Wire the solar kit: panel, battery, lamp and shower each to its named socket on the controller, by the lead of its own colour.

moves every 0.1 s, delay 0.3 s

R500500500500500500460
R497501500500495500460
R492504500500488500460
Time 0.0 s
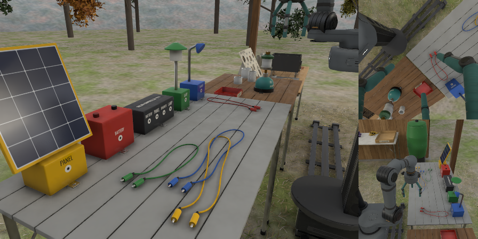C521 R616520538500600500454500411128e664436570

R487507500500480500460
R483508500500474500460
R481509500500470500460
R481509500500470500460
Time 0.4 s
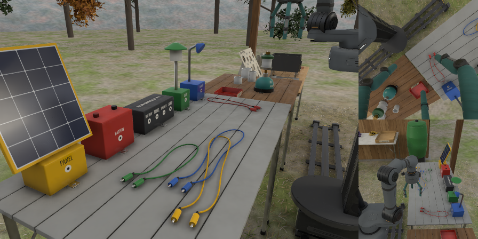C521 R613522538500600500470500405109e661437568

R481509500500470500460
R481509500500469500460
R481509500500470501467
R481509500499470501500
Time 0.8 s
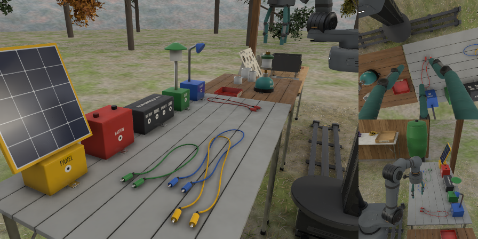C521 R604526538501600500521500402068e654439565

R484508500499474500500
R488506500500480500500
R492503500500488501500
R497501499500495501500
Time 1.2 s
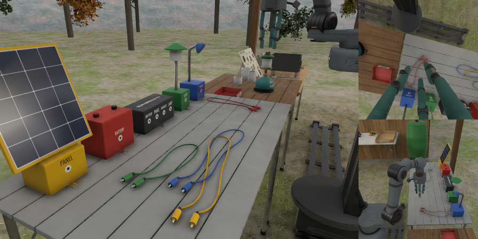C521 R596530538501600500559499419039e647441563

hold
hold
hold
B500502500
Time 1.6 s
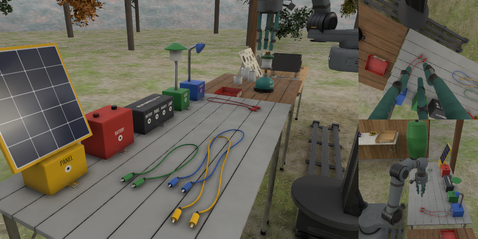C521 R595530537500600500565500424039e645442563

B500505500
R500500500 B500511500
B500517500
B500523500
B500527501
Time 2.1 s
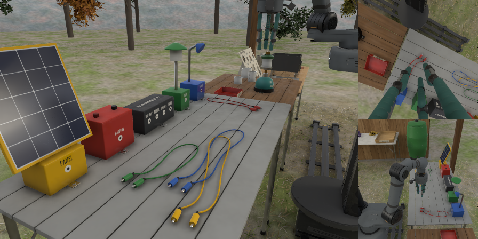C521 R594530536500600500565500424039e644442561

B500532501
B500537500
B500542500
B500546501
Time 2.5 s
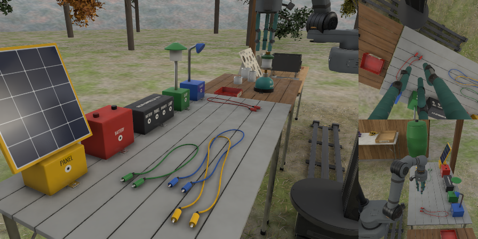C521 R588530525500600500565500424039e639442550

B500550501
B500554501
B501558501
B501561500
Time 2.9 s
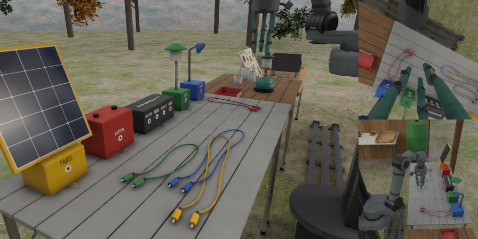C521 R579530507500600500565500424039e630442532

B500564500
B500567501
B500569501
B501570501
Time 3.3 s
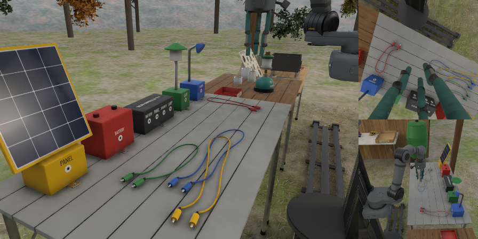C521 R567530483500600500565500424039e617442508

B501571501
B500572501
B501573501
B501573501
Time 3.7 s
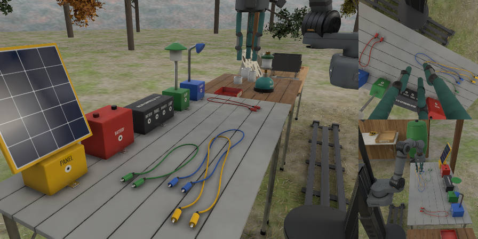C521 R554530458500600500566500425039e603442480

B500572501
B501571501
B501571501
B501569501
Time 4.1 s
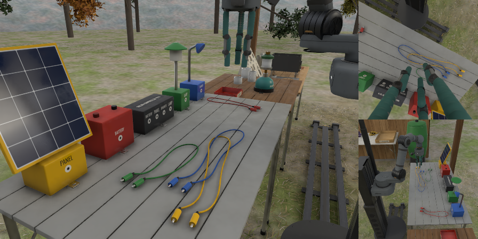C521 R538531426500600500566500425039e588442452

B501568501
B501565501
B501561500
B501559500
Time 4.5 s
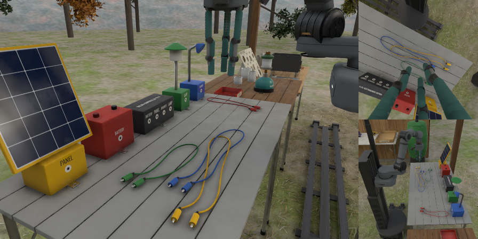C521 R523530398500600500566500425039e574442424

B501555501
B501551501
B501547501
B500543500
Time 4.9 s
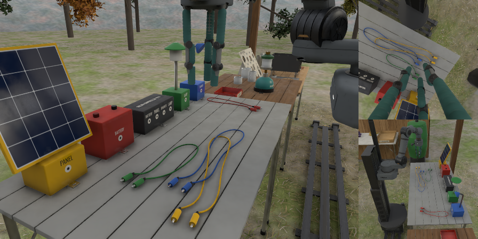C521 R513530377500600500566500425039e562442400

B500538500
B501533501
B501528501
B500523500
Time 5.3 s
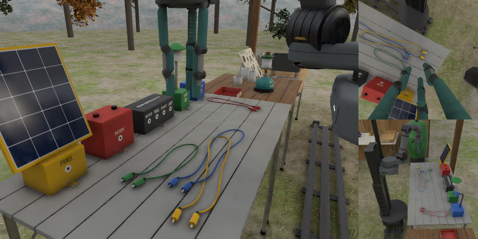C521 R503530357500600500566500425039e553442383

B500518500
B501513500
B501507500
hold
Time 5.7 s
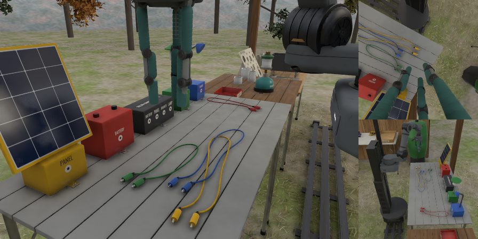C521 R498530347500600500567500425039e548442374

hold
hold
hold
hold
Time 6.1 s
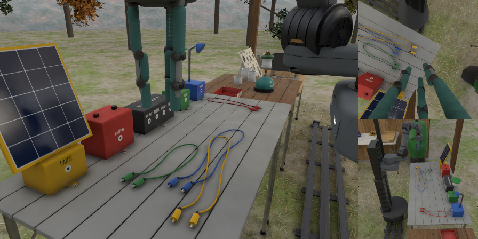C521 R497530346500600500567500425039e547442372

R500514502
R501529504
R502544506500501500500
R501554508
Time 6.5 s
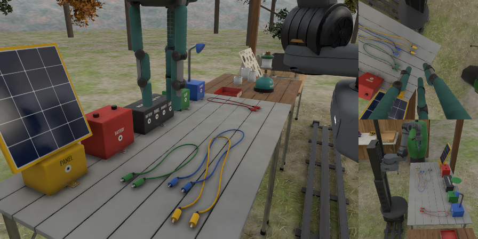C521 R497533346500600500566500425039e546442372

R502559509
R502560509499501500500
R502559508
R502556508500501501500
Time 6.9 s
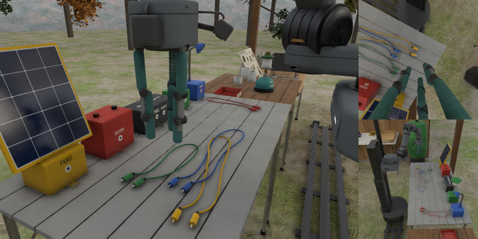C521 R497552349501600501566500425039e539447370

R502544506
R501531504
R500515502
hold
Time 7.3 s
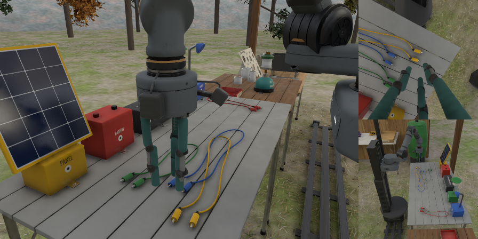C521 R498577353501600501565500424039e529458367

R500500500
hold
hold
R504508508500501500495
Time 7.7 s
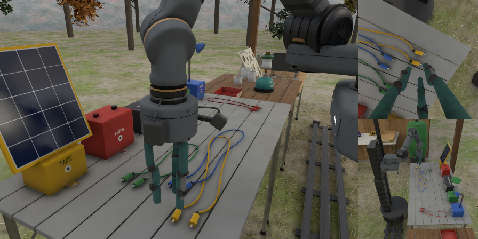C521 R498583353500600500565500424039e527460367

R507517515
R507522515
R506522512
R504521506
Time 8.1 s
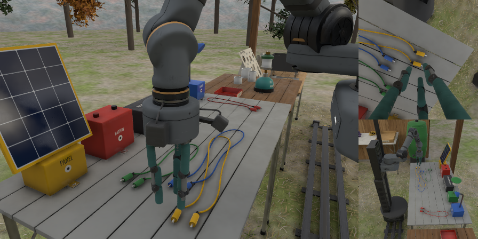C521 R500588357500600500564500423034e526462368

R502519502
R500511500
R499503499499500500488
R500503499
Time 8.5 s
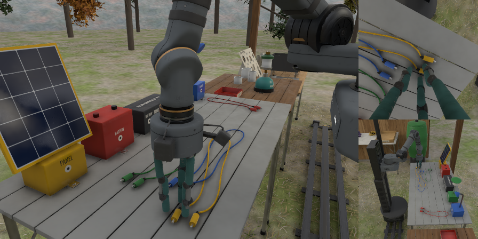C521 R502596360500600500564500423034e522468368

R502503498
R502503497500500500468
hold
hold
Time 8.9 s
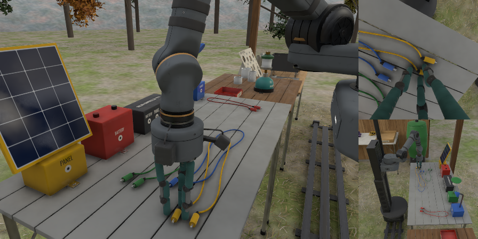C521 R502597360500600500564500423021e522468368

hold
hold
hold
hold
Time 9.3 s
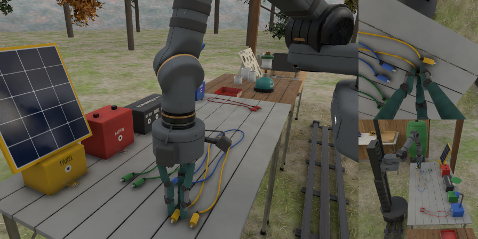C521 R502597359500600500564500423016e522468368

hold
R500488499
R498474500500502499500
R492468503499510497500
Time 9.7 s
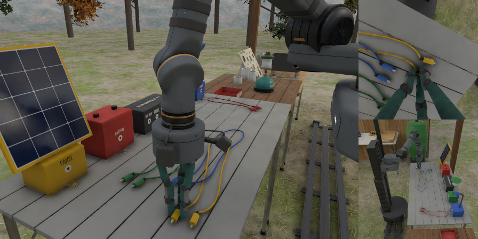C521 R502597359500600500564500423016e522468368

R484469506498519496500
R477481509497526494500
R473494510496531494500
R471501510494533494500
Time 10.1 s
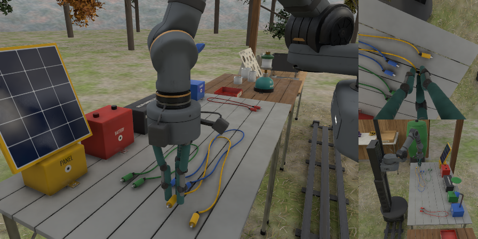C521 R497583361504600497547496412015e525461373

R471501511493533495500
R471500511493533497500
R471499510493533498500
R471499510493533499500
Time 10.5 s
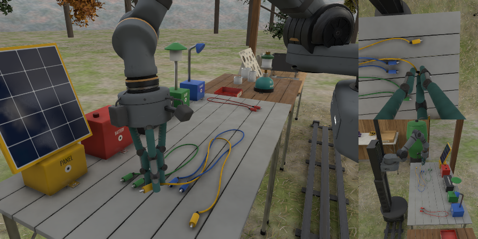C521 R486583365510599486505486401015e517466381

R471500510492532499500
R470500510492532500500
R469500511492532501500
R467501512493531503500
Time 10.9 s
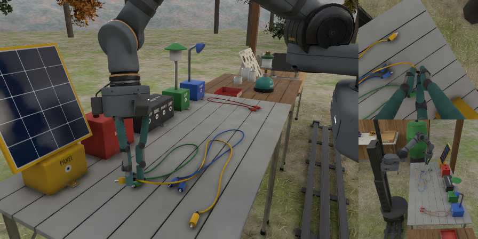C521 R474583369503596472457476413015e514471390

R465503515494529503500
R468505515496520502500
R474506512498511502500
R486504506
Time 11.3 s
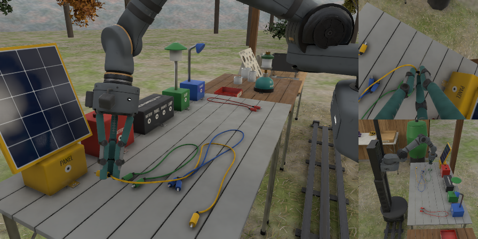C521 R459583374486592465423467445015e512474397

R496501502500501501500
hold
hold
hold
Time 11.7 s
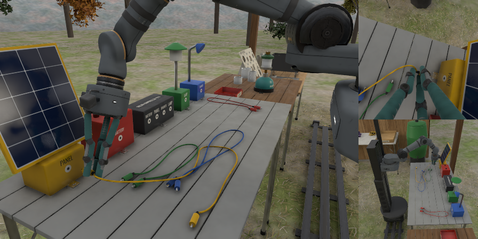C521 R452585378481591464418465454015e510478398

hold
hold
hold
R491503503500499500500
R482506506500498501500
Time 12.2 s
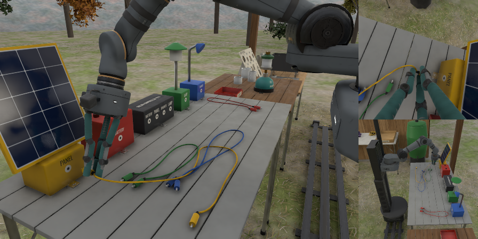C521 R452585378481591464418465454015e510478398

R482507507
R486504506
R488501506
R490500506
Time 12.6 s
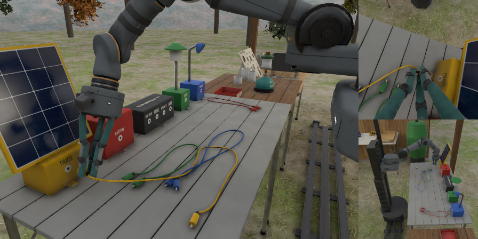C521 R446587380481591464419465452015e507484399

R491500505
R492500504
R493500504
R493500505
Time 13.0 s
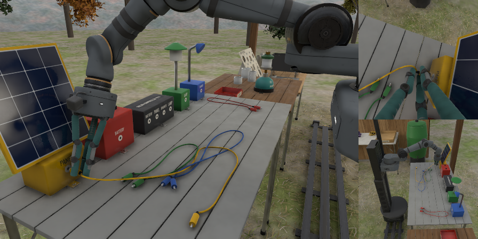C521 R442587382481591464419464453015e505488400

hold
hold
hold
R492501505
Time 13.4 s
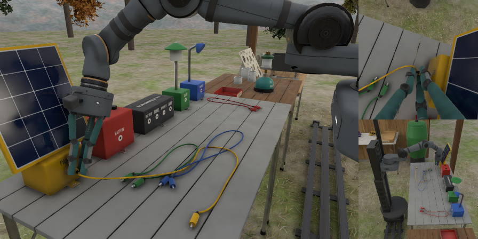C521 R441587383482591463419465452015e504491400

R490501507
R491501506
hold
hold
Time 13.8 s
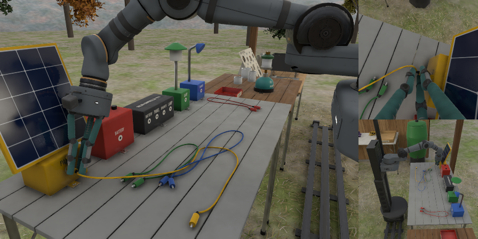C521 R440587383483591463419465452015e503492400

R493500505
R497500502
R501500499
R502500499
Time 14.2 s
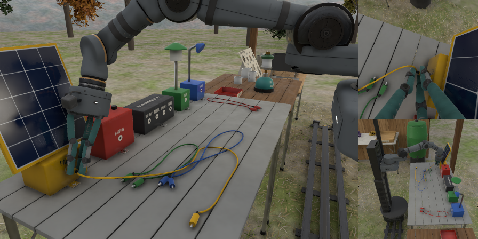C521 R440587383482591463419465452015e503493400

hold
hold
R502500499500499499511
hold
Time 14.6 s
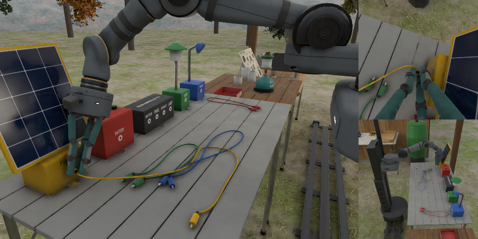C521 R440587383480591464420464453015e504490400

hold
hold
R502498500
R510491499
R520485496500499500500
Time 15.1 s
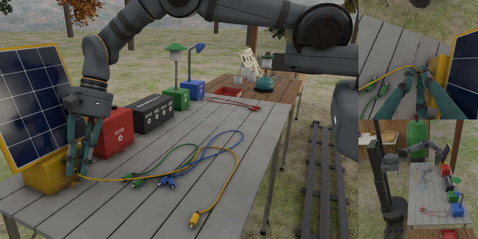C521 R441587383481591464420465452027e504490400

R533487487502489499500
R543494479505477498500
R545499475507470497500e509484483
R545501475509466498513
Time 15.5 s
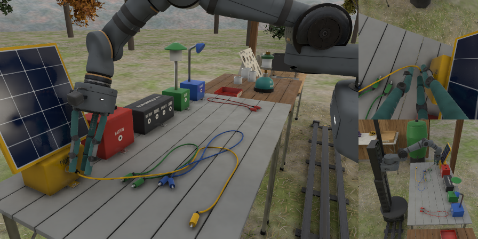C521 R447583382482591464421465450027e508481399

R544500477509464499500
R543500477509464499500
R543501477509464500500
R542501477508464502500
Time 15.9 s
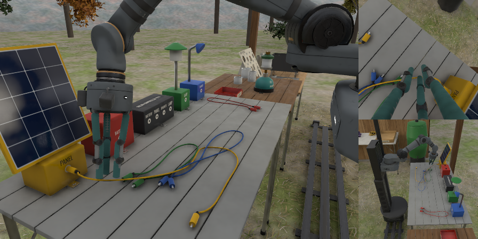C521 R466582371499596471452474417031e512473390

R542500478507465503500
R542500478507465504500
R541500478507465505500
R539500478506467506500
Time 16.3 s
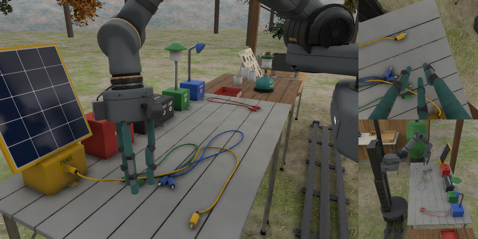C521 R487582360508599487509487401040e519465378

R532500481504472505500
R524500486502479503500
R513500493501489501500
R504500498500497500500
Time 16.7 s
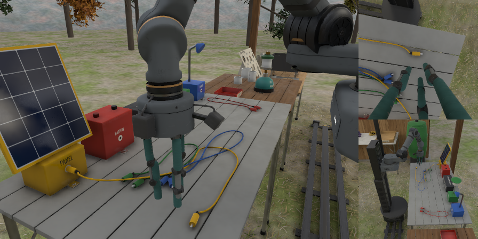C521 R504582351501600499556498417040e529458366

hold
hold
R504509509500499499490
R509518516500497499500
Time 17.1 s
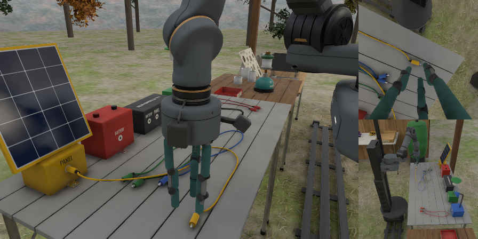C521 R507582349500600500564500424040e532457364

R510522517500496500500
R508522513500497500500
R505522506
R501520502
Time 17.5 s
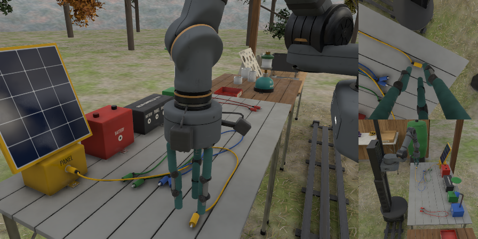C521 R510589355501600500567499426030e529461365

R500512501
R500503500500500501493
R501502499500503500500
R501502497500505499500
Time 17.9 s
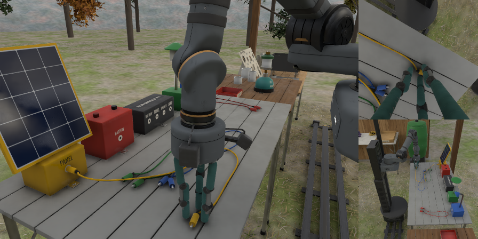C521 R511596356501600500568499427029e526466364

hold
R501502498500501500477
R501502498
hold
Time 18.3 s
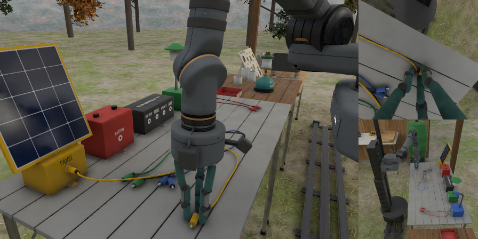C521 R511597356500600500565500424023e526466364

hold
hold
hold
hold
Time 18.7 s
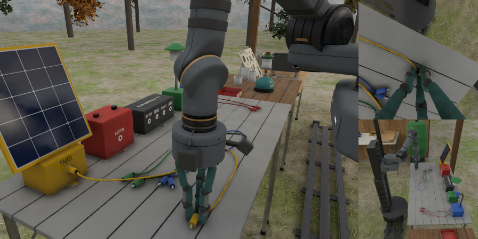C521 R511597356500600500564500423016e526467364

hold
hold
hold
R500486500
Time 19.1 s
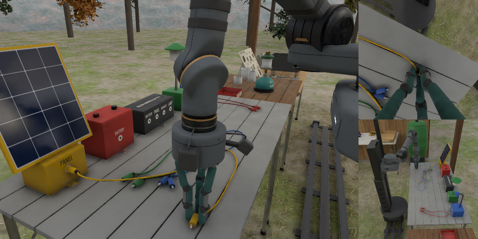C521 R511597356500600500564500424015e526467364

R500472504500502500500
R500466518501508500500
R499470535501516500500
R497483551501523501500
R497495561501527502500
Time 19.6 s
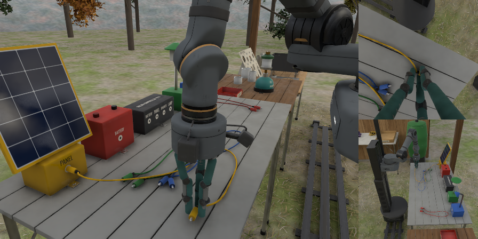C521 R511589357500600500562500422015e531459369

R497500565502529502500
R497500565503529501500
R497500565503530501500
R497500565503530502500
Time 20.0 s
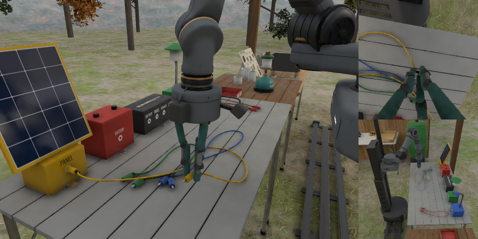C521 R510583384498600501526502403015e534455387

R497499565503529502500
R497499566503529501500
R497500566504529500500
R497500566504529500500
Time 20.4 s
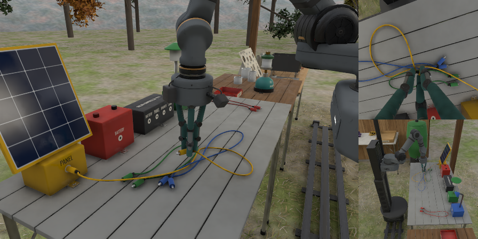C521 R509583412498600505481505402015e536456405

R497500565504529500500
R496500565504529500500
R493501561504527500500
R489502556503523500500
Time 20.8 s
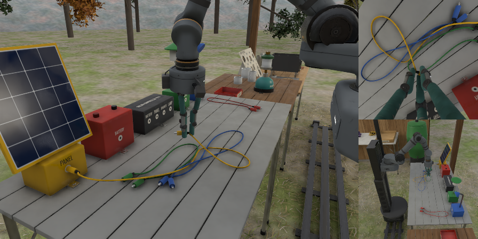C521 R508583437501600509445508417015e537461422

R484504542502515500500
R482505527502508500500
R487503512
hold
